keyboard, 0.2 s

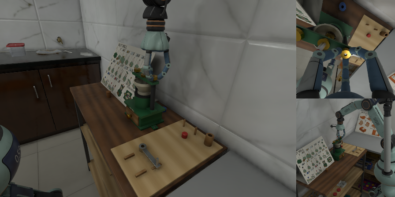R 28 173 527, 2 100 -1, 48 -2 -88, 22, tips 0 -19 146, 17 9 146, -16 9 146. Base. Camera 394, 2 45 89, 100 -4 0

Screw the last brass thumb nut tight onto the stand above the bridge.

> r1 i1 e24 x15
